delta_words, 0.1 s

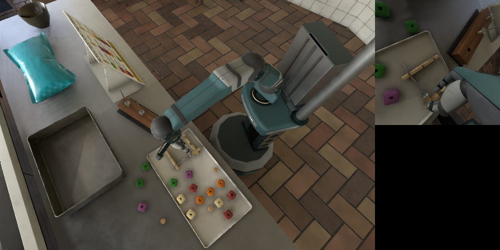R -13 748 253, 63 73 -28, -44 63 64, 14, tips 15 26 124, 15 68 126, 6 43 74. Camera 810, -1 90 44, 100 1 0

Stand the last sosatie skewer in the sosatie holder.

R right 2 down 2 near 1 tipaway 0 close 1t500502500i500498499m500500500
